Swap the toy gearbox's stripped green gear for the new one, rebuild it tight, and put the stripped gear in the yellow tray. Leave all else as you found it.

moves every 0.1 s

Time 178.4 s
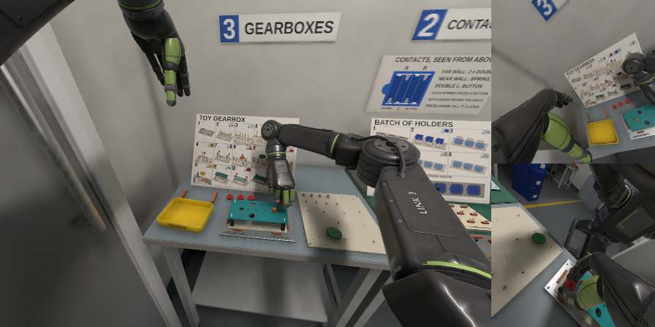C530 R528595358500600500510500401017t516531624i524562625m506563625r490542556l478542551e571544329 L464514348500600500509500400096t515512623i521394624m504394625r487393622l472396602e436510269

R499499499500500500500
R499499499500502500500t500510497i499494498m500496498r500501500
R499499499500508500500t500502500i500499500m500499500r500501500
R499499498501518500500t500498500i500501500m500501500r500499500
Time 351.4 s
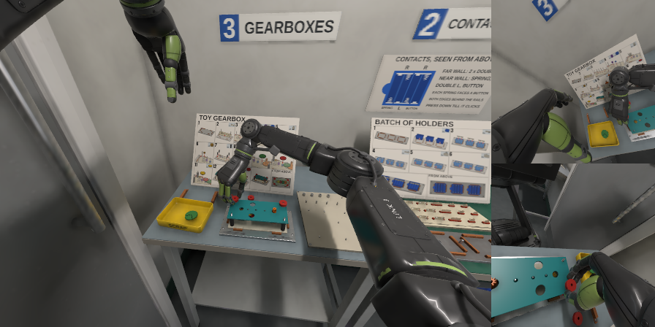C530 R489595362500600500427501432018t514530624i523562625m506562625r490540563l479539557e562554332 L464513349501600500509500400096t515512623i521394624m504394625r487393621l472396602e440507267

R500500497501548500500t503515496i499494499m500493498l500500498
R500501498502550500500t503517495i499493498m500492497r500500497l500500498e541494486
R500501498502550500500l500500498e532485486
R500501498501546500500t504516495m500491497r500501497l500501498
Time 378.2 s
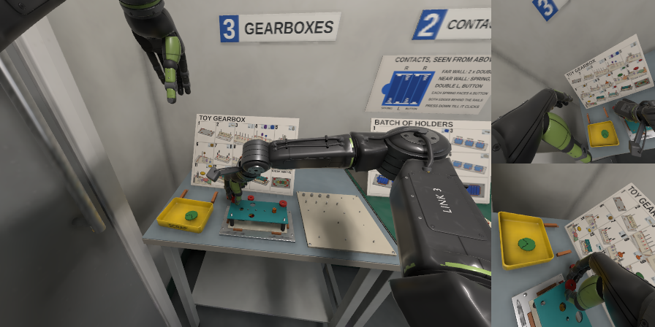C530 R489595362499600500459500591017t515531624i524561626m506563624r490542556l478541551e575537325 L464513350501600500509500400096t515512623i521394624m504394625r487393621l472396602e440507267

R501499500502551498500e455485509
R500499500502552498500
R500498500502552498500
R500498500502552498500t502516495i499490497m500493498r500501499e450498505
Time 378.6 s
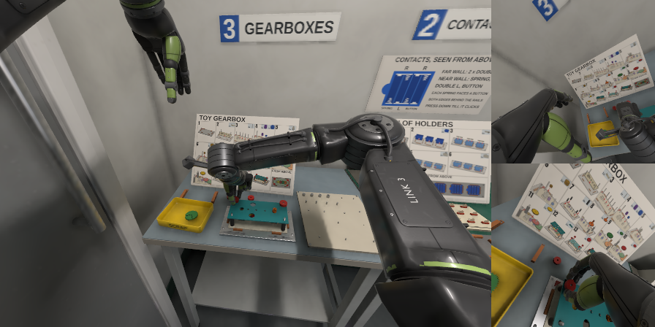C530 R489595362499600500534501594017t515530624i524561626m506563624r490542556l478541551e556533329 L464513350501600500509500400096t515512623i521394624m504394625r487393621l472396602e440507267

R500498500502552499500t502518494m499492497e451495500
R500498499502551499500t502516495m499493497e452490495
R500497499502551499500t502517495m500492497e456494494
R500497499502551499500m500493497e460500494
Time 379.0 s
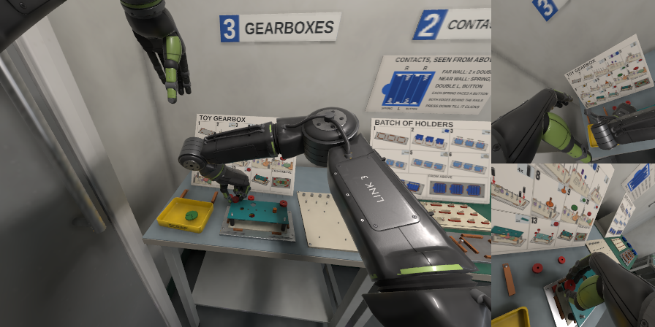C530 R489596362500600500591500542017t515530624i525561626m506563625r490543556l478541551e536530328 L464513349501600500509500400096t515512623i521394624m504394625r487393621l472396602e440507267

R499498499501550499500t502516495e465508495
R499498499501537500500t503515495i498491497
R500498499501517500500t503514496
Rt503512497i498493498m500494498
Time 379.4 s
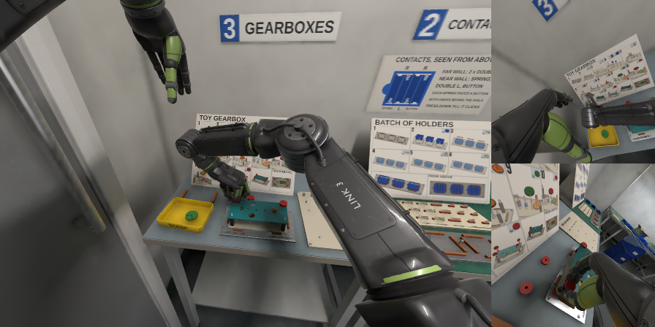C530 R489596362501600500600499490017t515530624i525561626m506563625r490543556l478541551e527533326 L464513349501600500509500400096t515512623i521394624m504394625r487393621l472396602e440507267

Rt502510497m500495498
hold
R499498499500495500500t501505499i499497499m500498499
R500498499500489500500t500501500i501500500m500501500
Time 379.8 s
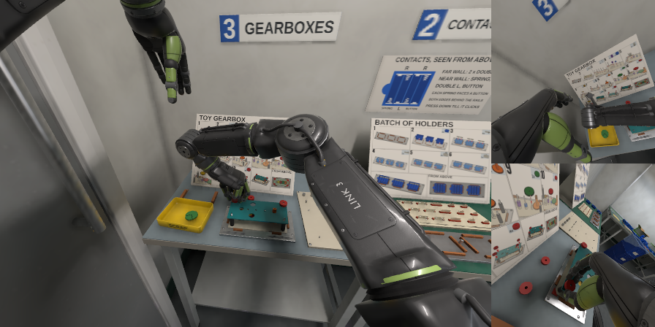C530 R489596362501600500600499493018t515530624i524561626m506563625r490543556l478541551e527533326 L464513349501600500509500400096t515512623i521394624m504394625r487393621l472396602e440507267

R500498499500477500500t500498500i500502500m500502500
R500498499499463500500t500496500i500504500m500504500e518485498
R501498499499455500500t499494500i500508500m500506500r500498502l500499501
R501498499499453500500i500507499r500499503l500499503
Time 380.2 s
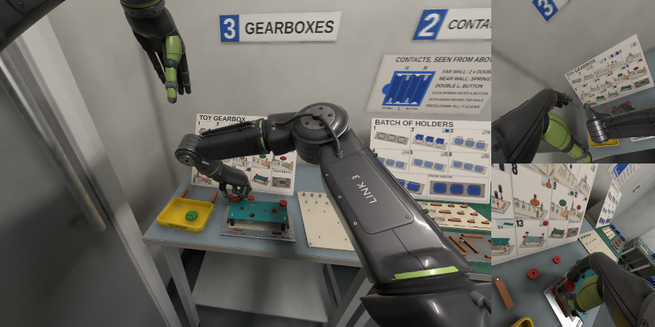C530 R489595362501600500594499534024t516526624i524565626m506566625r490543556l478541551e535527326 L464513349501600500509500400096t515512623i521394624m504394625r487393621l472396602e440507267

R500498499498453500500t500499500i499503499m500502500r500498507l501498506e534487498
R500499499498453500500
R500499498499453500500t500501500
R500499498499453501500r500500502l500500502e545501497
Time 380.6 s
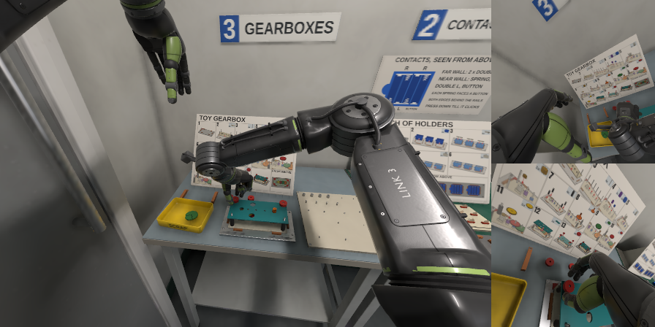C530 R489595362501600500540499591030t515524624i523570625m506570625r490540563l479539557e551524325 L464514349501600500509500400096t515512623i521394624m504394625r487393621l472396602e440507267

R500500498498453501500r500500502
R500500498498452500500r500500502l500500502
R500500498498452500500r500500502e542514495
R500501498498453501500
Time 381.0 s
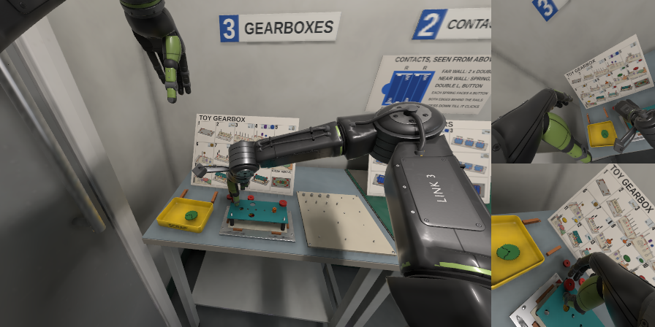C530 R489595362501600500470500595030t515524624i523569625m506569625r490540565l478539559e570528324 L464513349501600500509500400096t515512623i521394624m504394625r487393621l472396602e440507267

R499501498498455501500r500500501l501500501
R499502499499460501500e521515497
R500501499499465501500
R500500499499479501500
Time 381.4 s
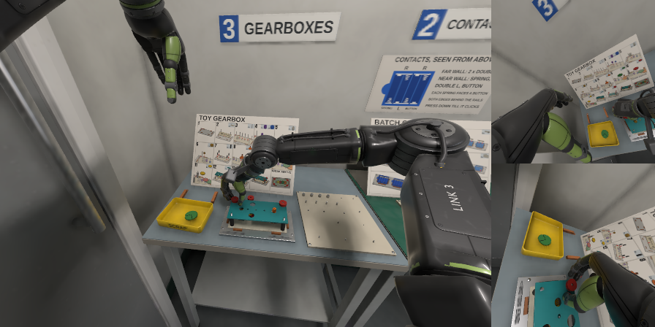C530 R489595362501600501424500565030t516524624i523569625m506569625r490540566l479539560e579534322 L464513350501600500509500400096t515512623i521394624m504394625r487393621l472396602e440507267

R500500500
hold
R500500499500500500500t499500500
hold
hold
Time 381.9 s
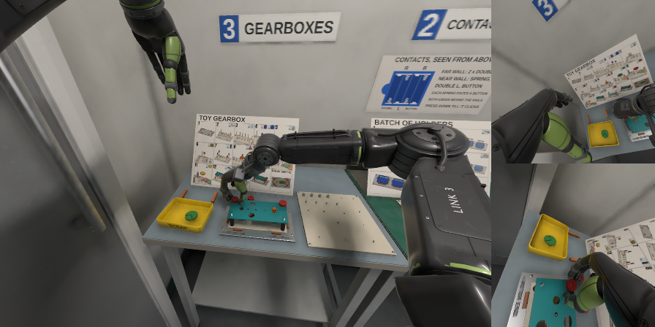C530 R489595362500600501417500555030t516524624i523569625m506569625r490540566l479539560e580536322 L464513350501600500509500400096t515512623i521394624m504394625r487393621l472396602e440507267

R500498500
R500496500500500499500t498500500
Rt499500500
R499497499
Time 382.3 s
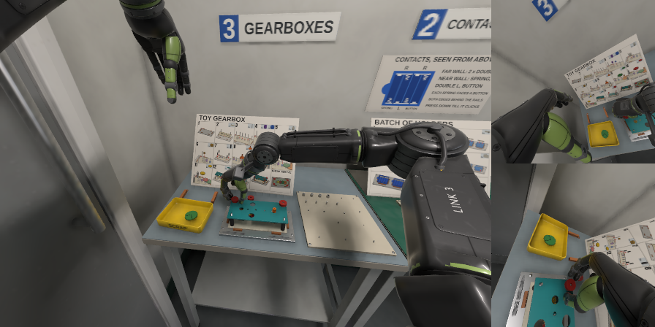C530 R489594362501600500417500555030t514524624i523569625m506569625r490540566l479539560e580535322 L464513349501600500509500400096t515512623i521394624m504394625r487393621l472396602e440507267

Rt501500500
hold
Rt501505500i500496500m500495500
Rt500505500
R500499499500501500500t500505500i500496500m500495500
R500499499500502500500t500504500i500496500m500496500
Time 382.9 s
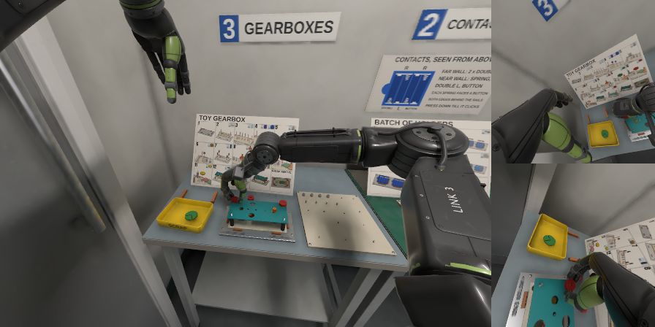C530 R489594362501600500417500556022t515529624i523566625m506565625r490540566l479539560e580535322 L464513349501600500509500400096t515512623i521394624m504394625r487393621l472396602e440507267

R500499498500503500500i500496500m501500500
R499499498500506500500t500504499i500499500m500498499
R499499499501510500500t501512496i499496498m500493497r500500498l500500498
R500499499501521500500t502520493i499492497m499489496r500500497l500500497
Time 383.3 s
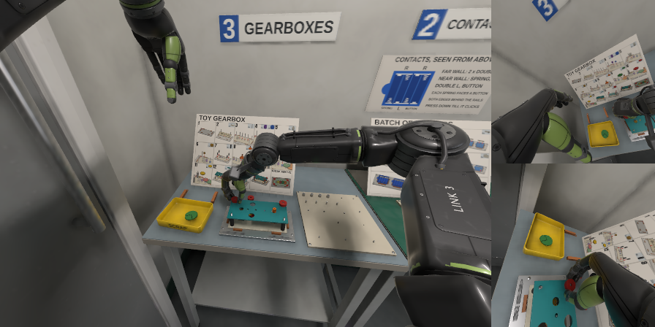C530 R489594362500600500422500563019t515530624i524564625m506564625r490540566l479539559e579534322 L464513349501600500509500400096t515512623i521394624m504394625r487393621l472396602e440507267

R500498499501532500500t503520493l501500497e486484500
R499498499502540499500i499491498m499489496r500500497l501501497
R499498499502543499500t502520493r500500497
R499498500502544500500t502521492i498490497m500489495l500500498e463485505
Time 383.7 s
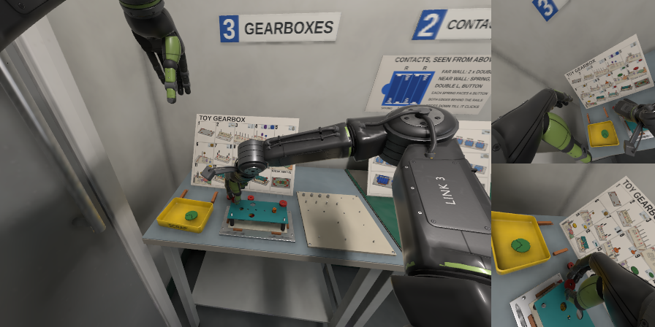C530 R489594362501600500467500594017t515532624i524563625m506563625r490540562l479540555e571528323 L464513349501600500509500400096t515512623i521394624m504394625r487393621l472396602e440507267

R499498500502545500500t503522492m500489495r500500497l500500498
R499498500502545500500l500500498
R499499499501544500500r500501497l500501498e457494503
R499498499501538499500
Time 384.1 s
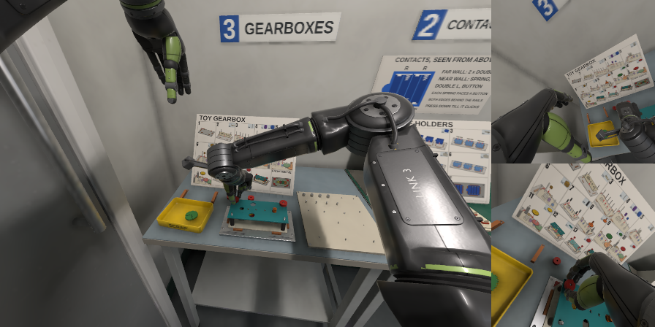C530 R489595362500600500532500595017t515532624i524563625m506563625r490540559l479540553e553523325 L464514350501600500509500400096t515512623i521394624m504394625r487393621l472396602e440507267

R500498499501532499500
R500499499501529500500r500501499l500501499
R500499500501528500500
R500499500500528500500e476504500
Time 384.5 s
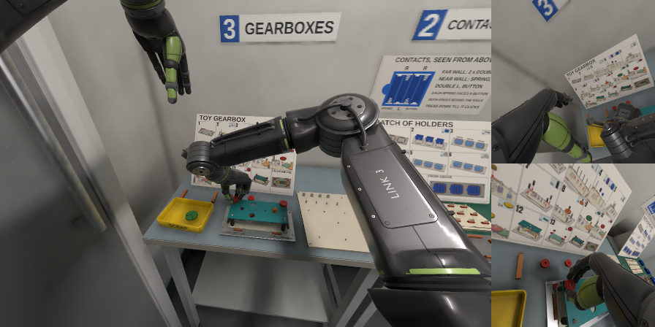C530 R489595362500600501570499571017t513532624i524563625m506564625r490541557l478541552e542525326 L464513349501600500509500400096t515512623i521394624m504394625r487393621l472396602e440507267

R500499499500528500500t506523492m499488495r499501499
R500499499501528500500
R500499499501528500500
R500499499500528500500
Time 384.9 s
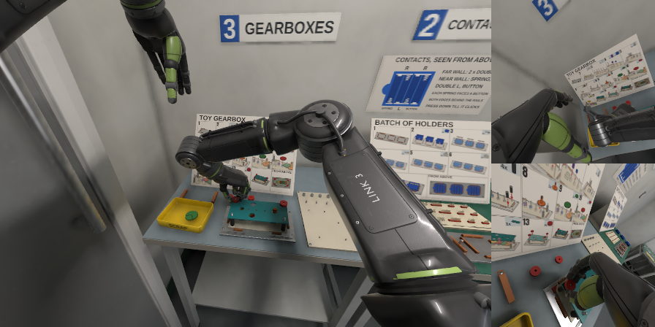C530 R489595362500600501593499536017t513532624i524562625m506564625r490542556l478541551e533528326 L464513349501600500509500400096t515512623i521394624m504394625r487393621l472396602e440507267

R500499499500526500500
R500499499500520500500
R500498498501513500500
R501498498501510500500t509522492r500501499
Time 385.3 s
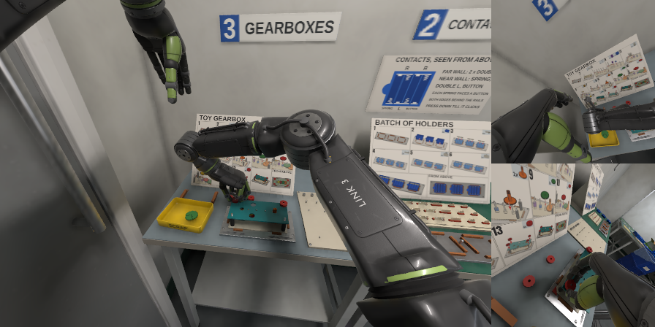C530 R489596362500600500600500506016t512532624i524562625m505564625r489542556l478541551e529531326 L464513349501600500509500400096t515512623i521394624m504394625r487393621l472396602e440507267

R501498498500509500500
R500498499500509499500
R500499499500509500500
R500499498500506500500e495501499
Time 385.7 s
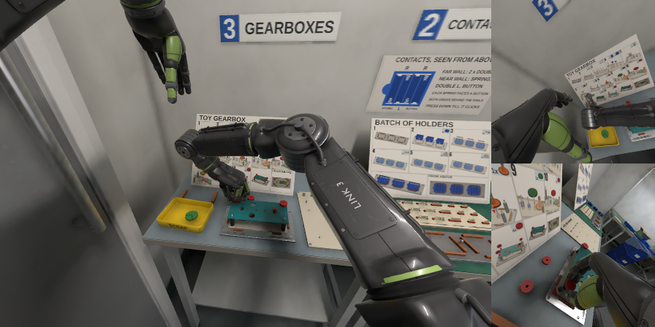C530 R489595362501600500600499494016t513532624i524562625m506564625r490543556l478541551e527533326 L464513349501600500509500400096t515512623i521394624m504394625r487393621l472396602e440507267

hold
hold
Rt510522492i498491497
hold
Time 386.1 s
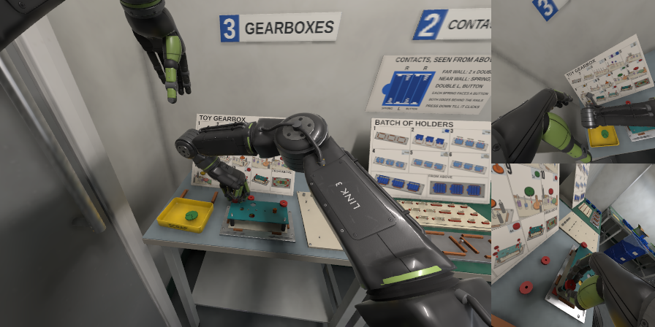C530 R489595362501600500600499491016t513532624i524562625m506564625r490543556l478541551e526533326 L464513349501600500509500400096t515512623i521394624m504394625r487393621l472396602e440507267

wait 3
Rt508519493i498492497m500489495
Rt503508498i499497499m500495498
Rt500499500i500501500m500501500
Rt500497500i500503500m500503500
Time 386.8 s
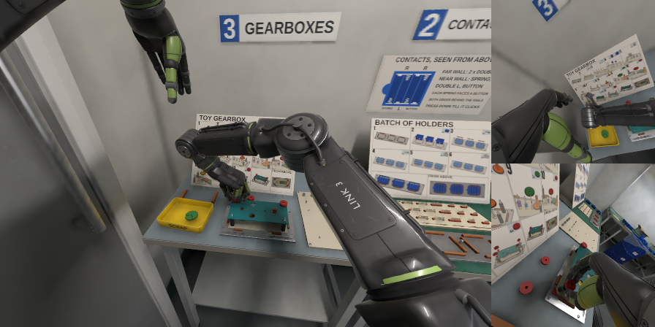C530 R489595362501600500600499491018t513531624i524563625m506565625r490543556l478541551e526533326 L464513349501600500509500400096t515512623i521394624m504394625r487393621l472396602e440507267

Rt500496500i500505500m500505500
Rt501490500i500511500m500509500r500499504l500499502
Rt501491500i500508501m500507500l501498505
Rr500498507l500499504
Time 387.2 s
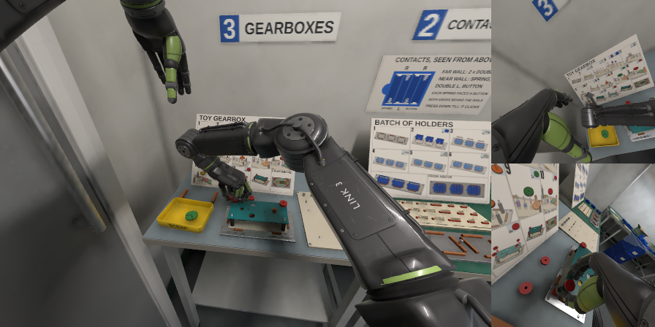C530 R489595362501600500600499491036t514522624i524572625m506573625r490542559l478540554e526533326 L464513349501600500509500400096t515512623i521394624m504394625r487393621l472396602e440507267

Rt501498500
Rr500501503l500500502
Rr500500502
Rr500500502
R499498499i500501500r500499502l500500502
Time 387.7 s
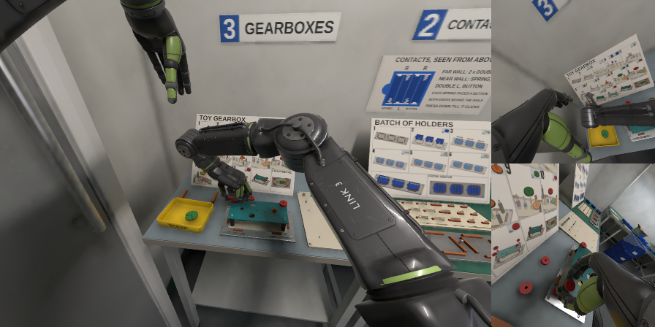C530 R489595362501600500600499491039t515520624i524573626m506574625r490541564l478540557e526533326 L464513349501600500509500400096t515512623i521394624m504394625r487393621l472396602e440507267

R499494499500499500500
R500489499500497501500m501500500l501500501
R500487501500492501500l501500501
R499488503500486500500
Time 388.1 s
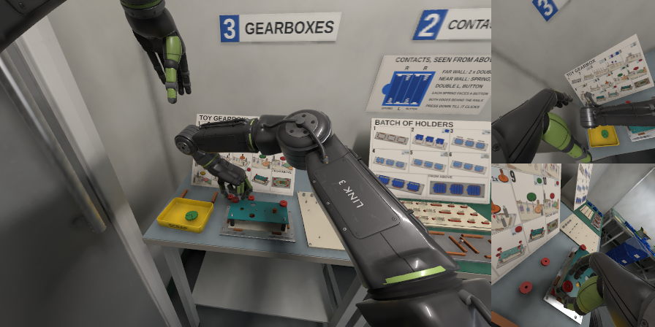C530 R489592362500600500600500497039t515520624i524574626m506574625r490540566l479540559e527531326 L464513349501600500509500400096t515512623i521394624m504394625r487393621l472396602e440507267

R497491506500481500500l500499501
R496494508499478500500
R495496513499471500500
R494497518500463500500e514490498
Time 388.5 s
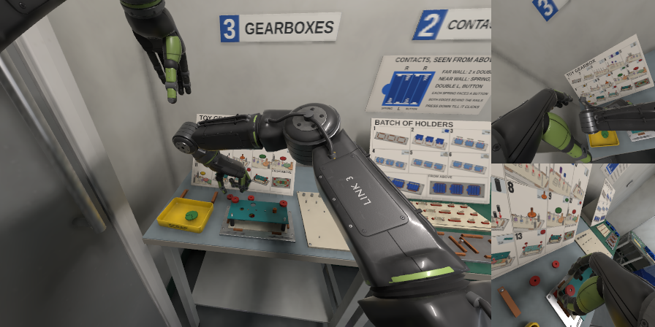C530 R487589367500600500595500532039t515520624i524574626m507574625r490540566l478539560e530528325 L464513349501600500509500400096t515512623i521394624m504394625r487393621l472396602e440507267

R493499521500458501500e518491500
R492501523499455501500e523496502
R493507521499454500500e528501504
R495511516499455500500e531504505
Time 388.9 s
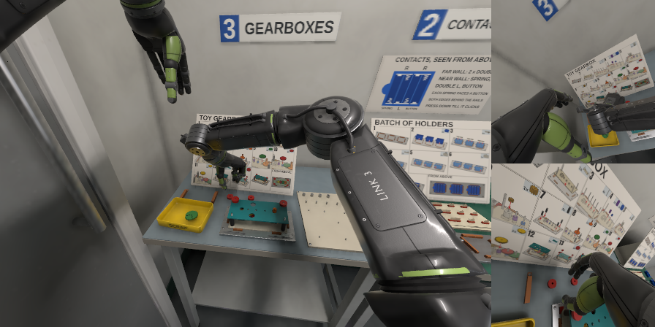C530 R484590377500600500555500584039t515520624i524574626m507574625r490540566l478539560e539526326 L464513349501600500509500400096t515512623i521394624m504394625r487393621l472396602e440507267

R496515510499458501500
R497518506500462501500
R498518502500472501500
R499516500500483501500
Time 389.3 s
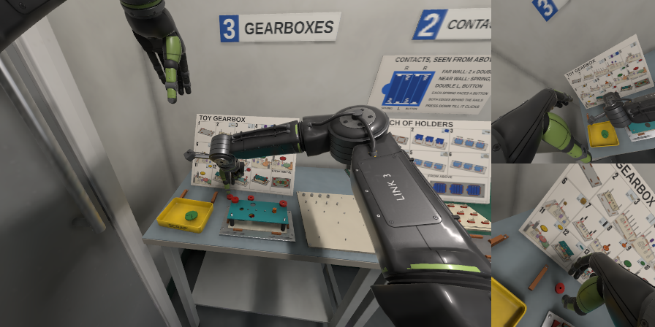C530 R483598380501600500503500600039t515520624i524574626m507574625r490540566l478539560e551530328 L464513349500600500509500400096t515512623i521394624m504394625r487393621l472396602e440507267

R499514499500492501500
R500513498
R500509498
hold
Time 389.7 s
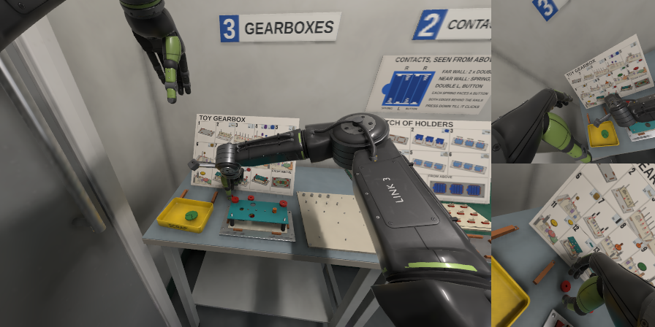C530 R483603380500600500496500600039t515520624i524574626m507574625r490540566l478539560e553533329 L464513349501600500509500400096t515512623i521394624m504394625r487393621l472396602e440507267

hold
hold
R500501499e498497499
R499504498e497500500
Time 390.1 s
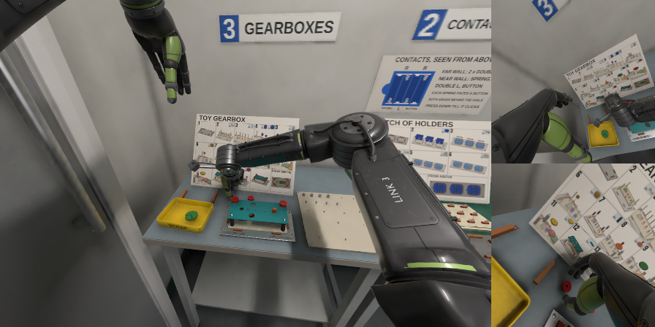C530 R483604380500600500496500600039t515520624i524574626m507574625r490540566l478539560e553533329 L464513349501600500509500400096t515512623i521394624m504394625r487393621l472396602e440507267

R499505498e498503501
R499505498
R499505498
R499505498
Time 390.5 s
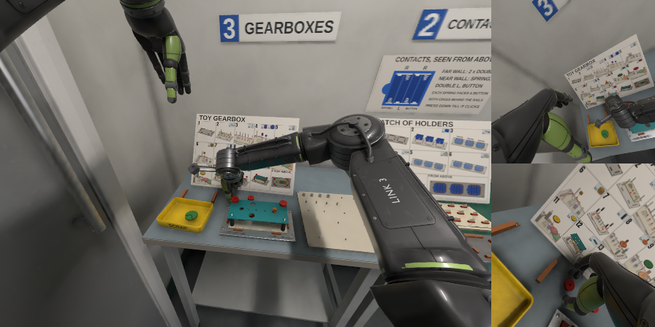C530 R482607380500600500496500600039t515520624i524574626m507574625r490540566l478539560e552534329 L464513349501600500509500400096t515512623i521394624m504394625r487393621l472396602e440507267

R500503499
R500500499
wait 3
Rt500506500i500493500m500494500
Rt500512500i500487500m500488500
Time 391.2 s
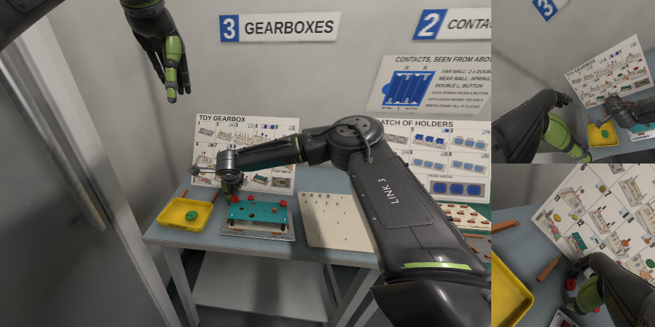C530 R482608380500600500496500600039t515520624i524574626m507574625r490540566l478539560e552534330 L464513349501600500509500400096t515512623i521394624m504394625r487393621l472396602e440507267

Rt500511500
Rt500505499i499497499m499497499l501500499
Rt501512497i499494498m499495498r500500498l501501498
Rt502520494i498491497m499491496r500500497l501500497
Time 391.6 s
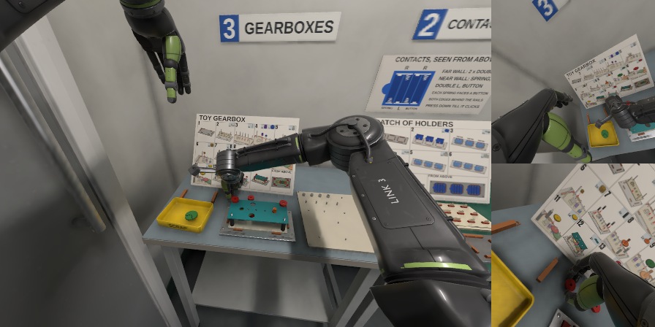C530 R482608380500600500496500600020t515529624i524564625m506564625r490540566l479539559e552534329 L464513349501600500509500400096t515512623i521394624m504394625r487393621l472396602e440507267

Rt502520493i498489497m500490496r500500497l501500497
R500497499t502520493i498488496m500489496r500500497l501500497
R500494499r500500497
R499488499r500500497l500500498
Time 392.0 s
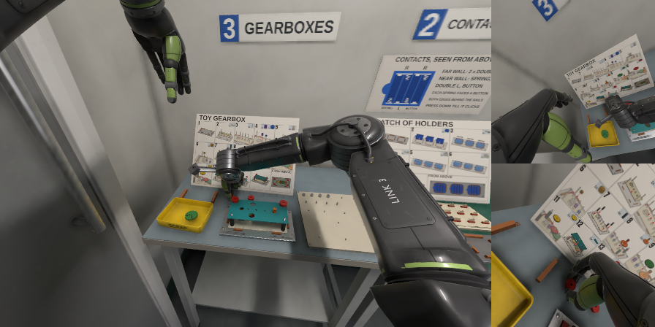C530 R482607380500600500496500600016t515532624i524563625m506563625r490540562l479539556e553534329 L464513349501600500509500400096t515512623i521394624m504394625r487393621l472396602e440507267

R499483498500499500500r500500497l500500498
R500482498500496500500
R500483499499490500500r500501497l500501498
R500482498499479500500e518495496
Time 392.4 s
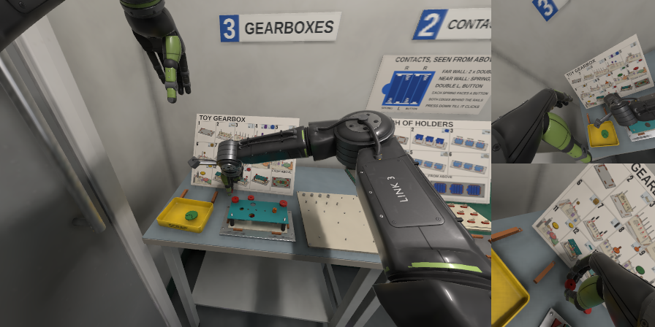C530 R482600380500600500489500599016t515531624i524563625m506563625r490540558l479540553e555532328 L464513349501600500509500400096t515512623i521394624m504394625r487393621l472396602e440507267

R500483496499469500500
R500483493499463500500t501520493r500501499l500501499
R500484491498460501500
R500486489499458501500
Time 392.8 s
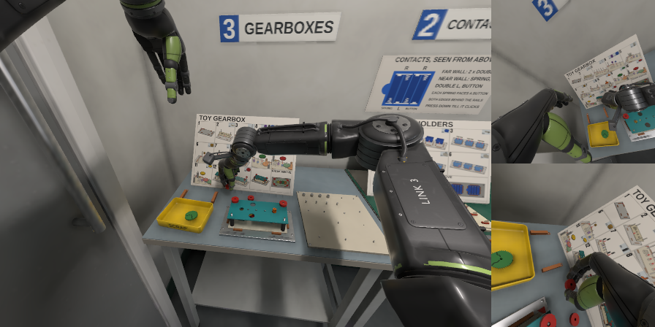C530 R483593378500600499441501580016t514532624i524562625m506563625r490542557l478541551e566534327 L464513349501600500509500400096t515512623i521394624m504394625r487393621l472396602e440507267

R500488487499458501500r499501499l500501499
R501490485499457501500
R501491483499455501500
R502493480499454500500
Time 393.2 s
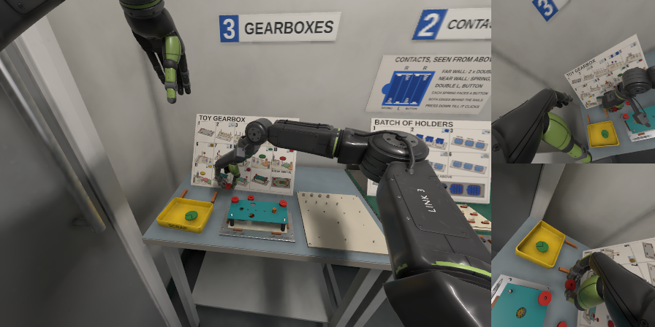C530 R483588372500600500404500529016t514532624i524562625m506563625r490542556l478542551e571542328 L464513349501600500509500400096t515512623i521394624m504394625r487393621l472396602e440507267

R503495478499453500500
R503496476498453501500
R503497475498454500500
R503499475499454500500e474505507
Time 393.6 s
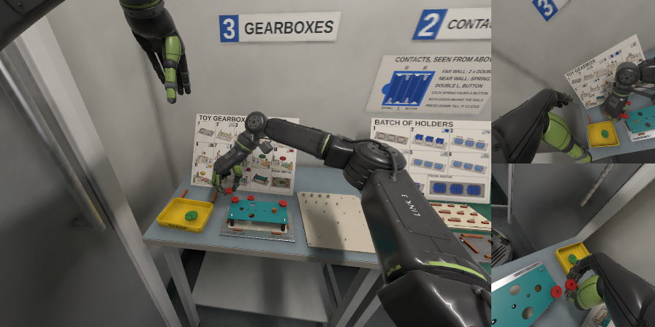C530 R485587363500600500408500462016t514532624i524562625m506563625r490542556l478542551e565548331 L464513349501600500509500400096t515512623i521394624m504394625r487393621l472396602e440507267

R503499476499454500500e471502506
R503499478499454499500e469500504
R503500480499454499500e465497504
R502501483499458499500e468498502
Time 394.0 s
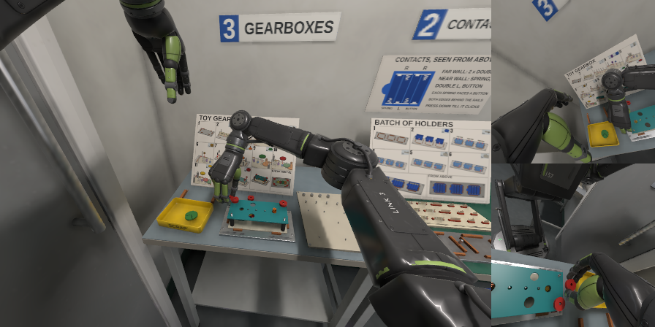C530 R486588354499600500453500412016t514532624i524562625m506563625r490542556l478542551e553548333 L464513349501600500509500400096t515512623i521394624m504394625r487393621l472396602e440507267

R502501486499465499500e474500501
R502503487499471499500
R502506487500475499500
R501507489500481499500
